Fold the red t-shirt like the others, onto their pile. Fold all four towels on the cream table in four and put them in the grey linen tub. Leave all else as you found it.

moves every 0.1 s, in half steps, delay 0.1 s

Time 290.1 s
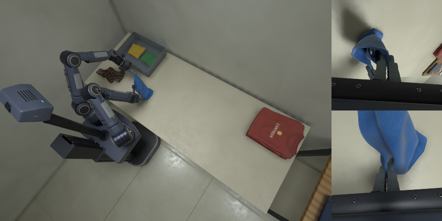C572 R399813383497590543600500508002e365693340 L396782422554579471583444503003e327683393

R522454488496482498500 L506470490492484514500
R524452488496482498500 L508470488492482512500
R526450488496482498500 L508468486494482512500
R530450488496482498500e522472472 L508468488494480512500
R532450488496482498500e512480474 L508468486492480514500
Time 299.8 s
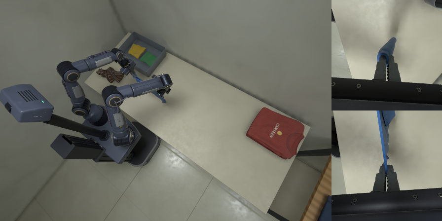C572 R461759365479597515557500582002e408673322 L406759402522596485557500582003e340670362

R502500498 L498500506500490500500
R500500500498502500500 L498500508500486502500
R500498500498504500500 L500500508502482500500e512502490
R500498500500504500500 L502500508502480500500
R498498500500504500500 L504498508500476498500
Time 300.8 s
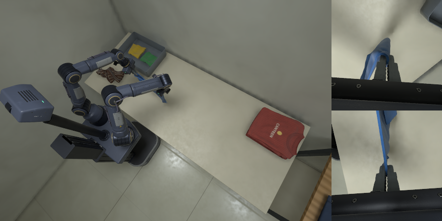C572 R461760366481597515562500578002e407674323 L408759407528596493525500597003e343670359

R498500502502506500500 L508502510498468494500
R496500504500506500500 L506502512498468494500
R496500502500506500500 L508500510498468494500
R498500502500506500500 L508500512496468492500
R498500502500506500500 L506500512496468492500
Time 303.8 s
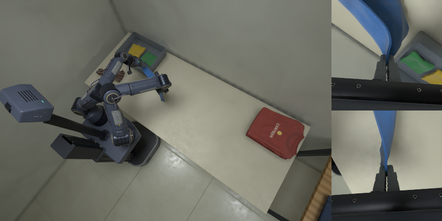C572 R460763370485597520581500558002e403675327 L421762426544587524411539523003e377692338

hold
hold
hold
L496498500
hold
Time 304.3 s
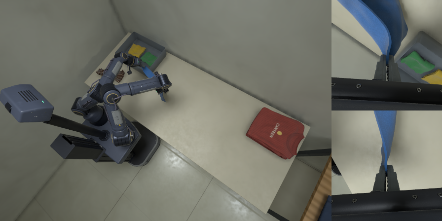C572 R460762370485597520581500558002e403675327 L421762426544587523411539523003e377693338

L496498500
L496500500
hold
hold
hold
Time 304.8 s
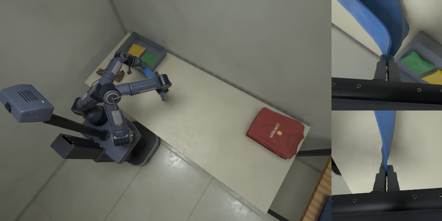C572 R460762370485597520581500558002e403675327 L420762426544587523411539523003e377693338

hold
hold
hold
hold
hold
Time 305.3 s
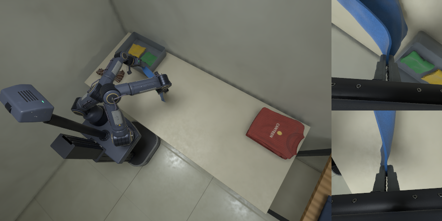C572 R460762370485597520581500558002e403675327 L420762426544587523411539523003e377693338

hold
hold
hold
hold
hold
R492498488502502500500 L496500488
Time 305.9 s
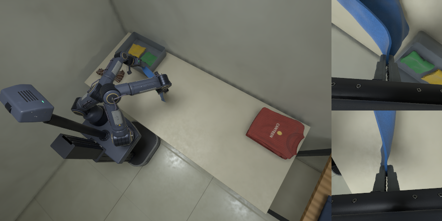C572 R460762370485597520581500558002e403675327 L420762426544587523411539523003e377693338

R486500474502504500500 L494502476
R480500462500504500500 L492502466500500498500
R480500456498504500500 L492506462
R478504452500504500500 L494510460500500498500
R478508450500506500500 L494512458502500498500
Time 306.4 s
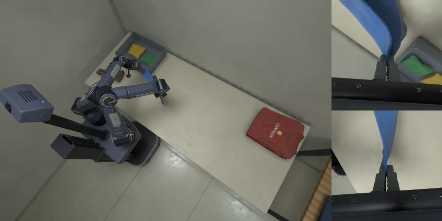C572 R457763362486597521583500556002e401672322 L419764419545586523411540524003e375691333

R480510450500506500500 L496514458502500496500e496502466
R482512450500508500500 L500518460
R486516456500508500500 L504520468500500498500
R492516464500508500500 L508520474502500496500
R498518472500506500500 L512522482502500496500
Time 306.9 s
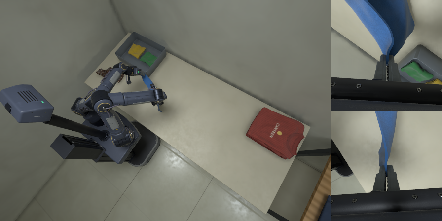C572 R452767350487596523586500550002e397668314 L420769409547585524412542524003e374691324

R502520478500506500500 L516522490502502496500
R506524484500508500500 L522526500502502496500
R512524492500508500500 L526528512504502494500
R518530502500506500500 L530530518
R526534512500504500500 L532528520504500494500e526528520
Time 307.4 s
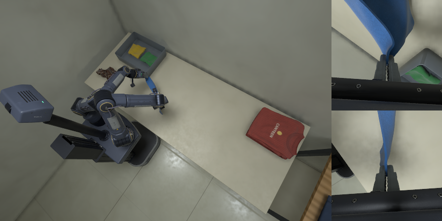C572 R455773346488596524589500545002e401669315 L426776409551582526414544527003e376694325

R528536514500504500500 L530530518504500496500
R530536516500504498500 L528530514504502496500
R528534516 L524528514
R528532514 L526530514502502498500
R528532514 L526530512504504498500
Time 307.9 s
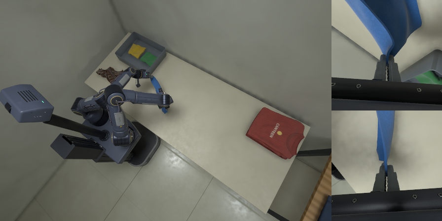C572 R463783350489597523590500543002e410675324 L434784413553580528416545529003e382701330

R530532516 L526532512e520532518
R530532514 L526530514502502496500e520534518
R528530514 L526530514502502498500
R528530514 L526530512
R528530514 L526528512
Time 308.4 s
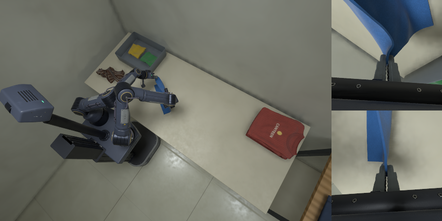C572 R472792354489597524590500543002e419682331 L442793417554579528417545532003e387709335

R528530514 L526528514502502500500
R528530514 L526528514
R526528514 L524526512
R524526512 L522524512500502498500e510532518
R520522512 L518520510
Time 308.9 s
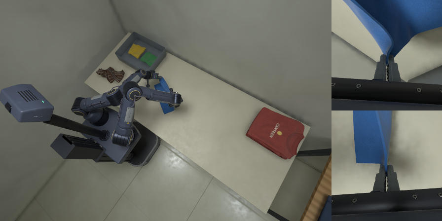C572 R480801357489597523590500543002e427691337 L450801421554579528417545533003e391716340

R518518510 L514516508502502500500
R512512508 L512512506
R508510504 L510508504
R504504502 L504504502
R500500500
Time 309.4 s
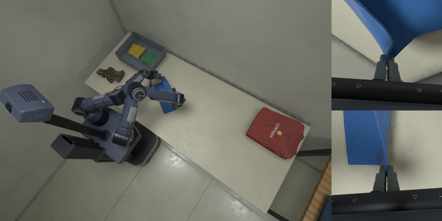C572 R484805360489597524590500543002e431697339 L454805422554579528417544535003e392722343

L496498500
L496498500
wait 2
Le496490512
Le488470530
Le480456544
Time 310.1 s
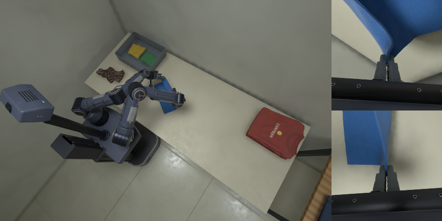C572 R484806360489597524590500543002e432697339 L454806423554579528417544535003e392721344

Le476456550
Le474460552
Le474466552
Le474472552
Le474478546
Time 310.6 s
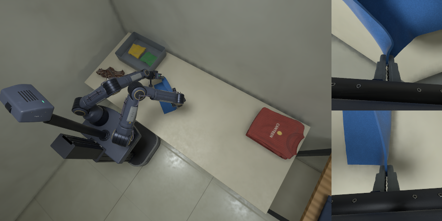C572 R484805360489597524590500543002e432697339 L454805423554579528417544535003e386710356

R496498498 L496500498e478486542
R490500494500502496500 L492504496498500498500e486494528
R484504490500502494500 L488508494496500498500e492498520
R476506486500504490500 L484514494496498500500e492500520
R472510486500504488500 L480516494496498500500e488498524
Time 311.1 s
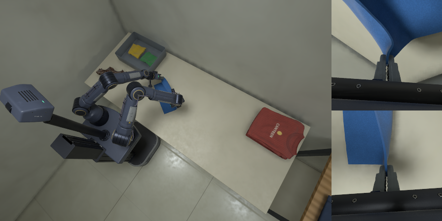C572 R482806358492597524591497542002e430696339 L453807422555579527418545534003e381706365

R468512484500504486500 L474518490496498500500
R466514484500504484500e482478490 L472518490496498500500
R464514486502504484500e488478486 L470520490496498500500
R464516486504504486500 L468518494496498500500
R462516490504504486500 L468516494496498502500
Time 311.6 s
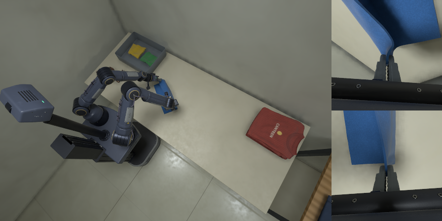C572 R474810355506597525591485538002e425690337 L446812420554580526417546531003e376704373

R462518490506502486500 L468516494496498502500
R466516492506500486500 L472518494496498502500
R470516492504502488500e512498490 L474520494496498502500
R468522490504502490500e478516532 L476522492496496500500
R466526490504502488500e447536568 L474524494496496500500
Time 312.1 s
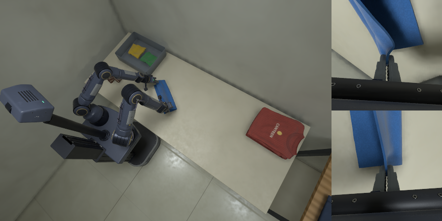C572 R465815353517594528589473535002e428686330 L439817418551582524415545528003e370704382

R468528494506502486500e431550585 L476526496496496502500
R474528494506502486500e429560583 L482528492
R482530492506502486500e439566570 L486530492498498502500
R484534494506504488500e447572562 L488532496
R490534494506504490500 L492528496
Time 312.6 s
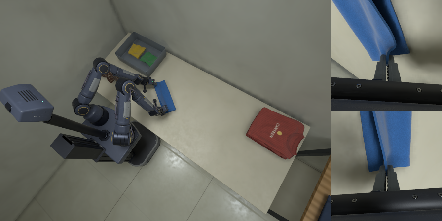C572 R458824351528590532586461533002e413699349 L435825417549584523414544524003e362711396

R492532496504502490500 L494526498e484538532
R494526496504502492500 L496520498e486532526
R496518498 L498516498e494526516
R498510498502500498500 L500508498e500514506
Le502504500
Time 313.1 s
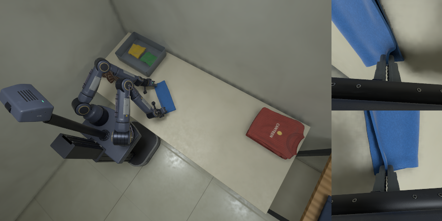C572 R457831350535587534584455530002e405714359 L434831417549584523414544524003e358718403

hold
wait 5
L500498498
hold
hold
hold
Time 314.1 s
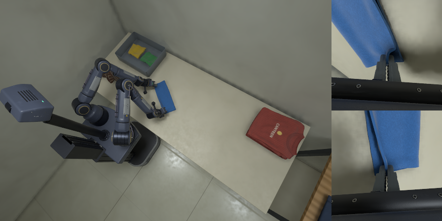C572 R457831350535587534584455530002e405715359 L434831417549584523414544524003e359719403

R500498500500500500540 L498498498500500500537
R500496500500500500540 L496496496
R498494498500500500540 L496494496
R496492498500500500540 L496492498
R496492498500500500540 L494492498
R496492498500500500527 L494492496
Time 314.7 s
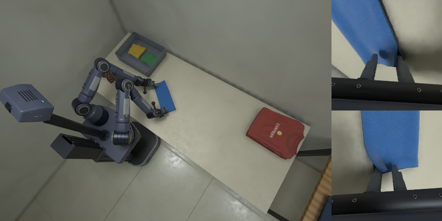C572 R456830350534587534584455530026e405713359 L433830417549584523413544524040e358718403

hold
L498496498
hold
hold
hold
R498498498
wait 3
R498498498
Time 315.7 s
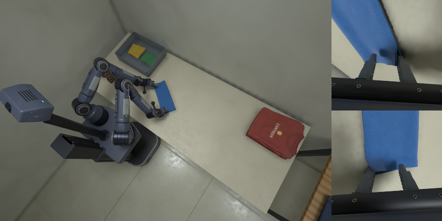C572 R456829350534587534584455530046e404712358 L433829417549584523413544524040e358717403

R496498498 L496498498
R494496496 L494496496
R494496496 L494496496
R494496496 L494496498
R492494496502502498500 L492494498
R490492496 L490492496
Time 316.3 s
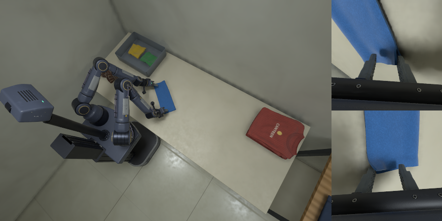C572 R455829350534587534584455530046e403712358 L432829416549584523414544524040e357716403

R490492496 L488490496
R492492496 L488490498
R490490494 L488490496
R488486492498502502500 L486486496502502504500
R486482490496506504500 L482482496502506506500
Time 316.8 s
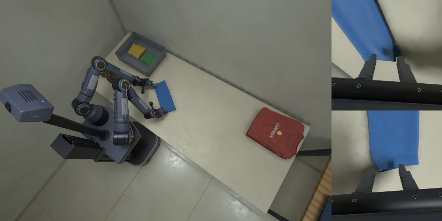C572 R453827349535587534584454529046e401711358 L429827416549584523413544524040e354715404

R484480488494506506500 L480478496500508506500
R484478488494506506500 L478478498500506508500e524454456
R486476490496506504500 L480476498502506508500e537450438
R488478490496508504500 L480476496502508508500e557450410
R492480492496510506500 L478476498502510508500e575458383
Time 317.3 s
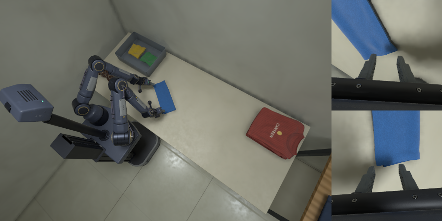C572 R449822346533590529588459526046e399701352 L424822416545587521412538529040e358704395

R496482496496514508500 L482470500502512508500e567468387
R502484496498518510500 L482470502504516510500
R502486498500520510500 L478474502504520512500
R504484500500522510500 L480474502506522512500
R504484500500522510500 L480474502506522512500
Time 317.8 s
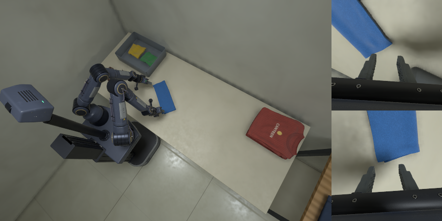C572 R448817345530593522593467514046e405690344 L420814416540590518414530542040e370696372

R506484498500522510500 L482472502504522512500
R508486498500522510500 L482470502504522512500
R508486500500522510500 L484470504504522512500
R508488500500522510500 L482470504506524512500
R510488502502522510500 L482472504506524512500
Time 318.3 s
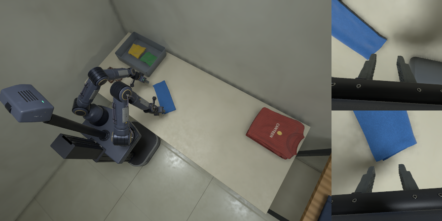C572 R450814345525595517597475495046e415682332 L415807417534593514422519560040e371692365

R510490502500522510500 L480474502504522510500
R508490502500522510500 L480474504504522510500
R508492502500522510500 L478472504504522510500
R508496502500522510500 L478474504504522512500
R508498502500522510500 L476476504504524512500
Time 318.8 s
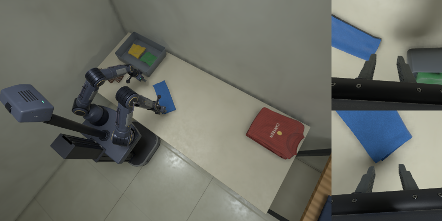C572 R453811346519597513596484475046e426679322 L410800418527595512436509576040e369689361

R506498502502522510500 L476478502504530510500
R506498504502524508500 L474478502502534508500
R506498504502524508500 L470478500502536506500e470480520
R506500506502524508500 L468478500502538506500e468480520
R508498506502524506500 L464478498502538508500e470482514
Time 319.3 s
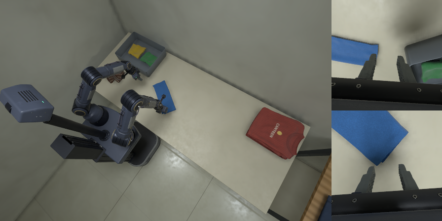C572 R456811347513599510589493455046e432680318 L404794419522597508459502591040e364685362

R506500504502524506500 L464480496502536508500
R506498506502524508500 L460480496502536508500
R508500506502522508500 L458480496502536508500
R508500508502522508500 L458480494502536508500
R508500506502524508500 L456482494502538508500
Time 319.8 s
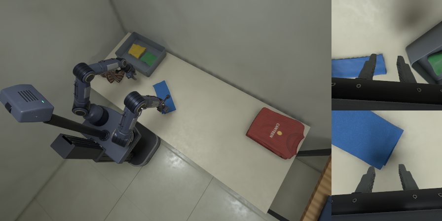C572 R458811349509599510577500436046e436681316 L394789419517599504492498600040e356679365

R508500508502524508500 L452482492500538508500
R508500506502524508500 L452482494500536508500
R508500508502524506500 L450482492502536508500
R508502508502522506500 L448484492502536508500
R508502508502520506500 L450484492502534506500
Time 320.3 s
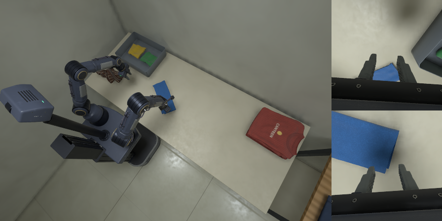C572 R461812351503599510561506421046e439683315 L382784417510599500527497596040e347674365

R506502508500520508500 L452486494502532506500
R506502508500520506500 L456486492502530506500
R506502508502518506500 L458488494502528506500
R506500506502516504500 L460490494500524506500
R504500504502514504500 L464490494500522506500
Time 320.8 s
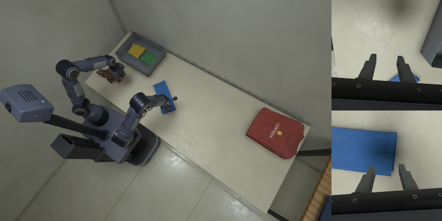C572 R463813353499599510545510411046e442686316 L370781416505600500554497584040e338670365

R504502504502512504500 L468492494500520504500
R504502504500510504500 L472492494502518504500
R502500504500510502500 L476494496502514504500
R500500504500508502500 L480496496500512502500
R500500502 L488498498500506502500
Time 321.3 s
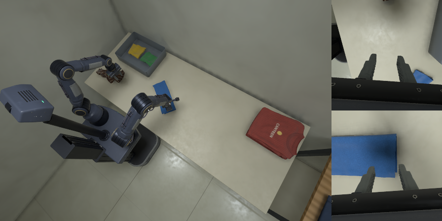C572 R464813355497599511534512407046e443687317 L362779415501600500568499573040e332668364

hold
hold
L498498498
hold
hold
R498516500502500498504
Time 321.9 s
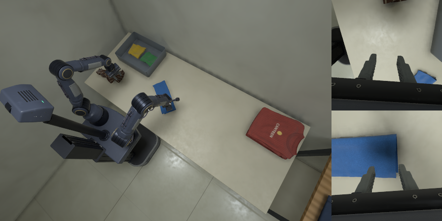C572 R464814355497599511532512406046e444687317 L361779415500600500570500571040e331668364

R498532502
R498546502502502496500
R498552504502502494500
R498554502502500496500
R498552500502500496500
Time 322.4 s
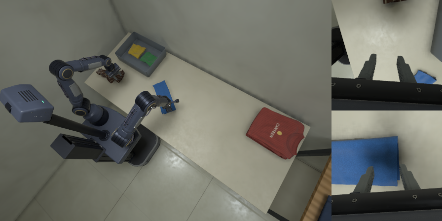C572 R464824356500599513532512406050e446693322 L361779415500600500570500571040e331668364

R500548498
R498538500
R498520500
hold
hold
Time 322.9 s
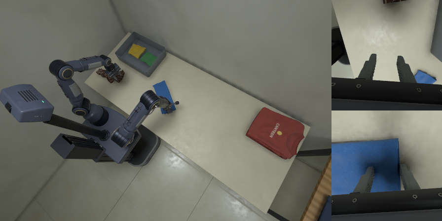C572 R464834356501599513532512406050e450702327 L361779415500600500570500571040e331668364

R498500498
hold
hold
R500502500
hold
hold
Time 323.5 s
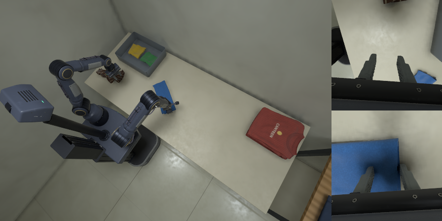C572 R464835356501599513532512406050e450702327 L361779415500600500570500571040e331668364

hold
hold
R498502500500500500494
hold
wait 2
R498502498502500500494
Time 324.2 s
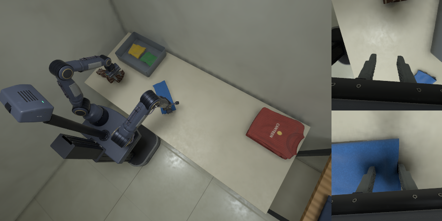C572 R464835356501599513532512406044e450702327 L361779415500600500570500571040e331668364

hold
R498502498500500500494
hold
R498502500500500500494
hold
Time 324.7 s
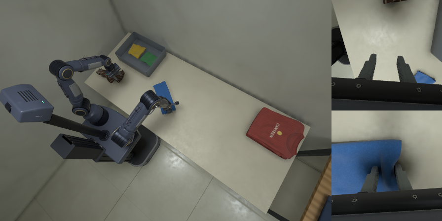C572 R464835356501599513532512406027e450702327 L361779415500600500570500571040e331668364

R500502498500500500494
hold
R498502498500500500494
hold
R500502498500500500494
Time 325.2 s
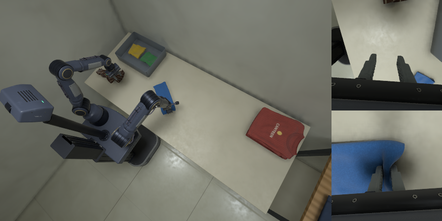C572 R464835357501599514532513406015e451703327 L361779415500600500570500571040e331668364

hold
R500502498500500500497
hold
R498502496500500500497
hold
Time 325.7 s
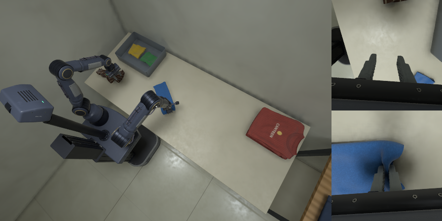C572 R464835357501599514532513406007e451703327 L361779415500600500570500571040e331668364

hold
R500504498
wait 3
R498502496
hold
hold
R498488500496500498500
R498478504490500496500
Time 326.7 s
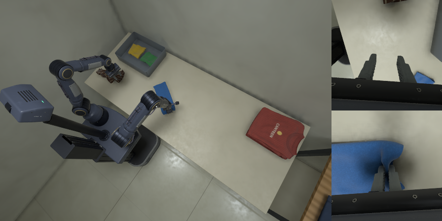C572 R464835357501599514532513406007e451703326 L361779415500600500570500571040e331668364

R494470512488500494500
R492464518488500492500
R488462524488500492500
R486466528490500494500
R486472532490500494500
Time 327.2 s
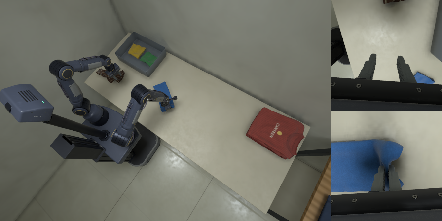C572 R462826361506600504533501406007e438697334 L361779415500600500570500571040e331668364

R488476534490500496500
R488480532492500496500
R490486524494500496500
R492492512
hold
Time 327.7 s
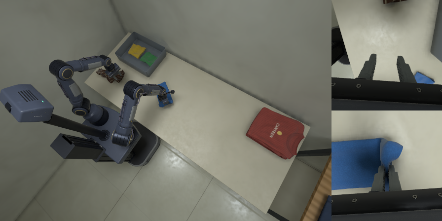C572 R460821369510599497533494406007e427696341 L361779415500600500570500571040e331668364

hold
hold
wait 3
R498496508
R494492516498500498500
R490488524496500498500
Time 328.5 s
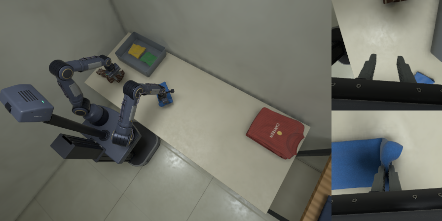C572 R460821371510599497533493406007e426696341 L361779415500600500570500571040e331668364

R486484532494500496500
R484486538494500496500
R484488544492500496500
R484492546492500496500
R482494548492500496500
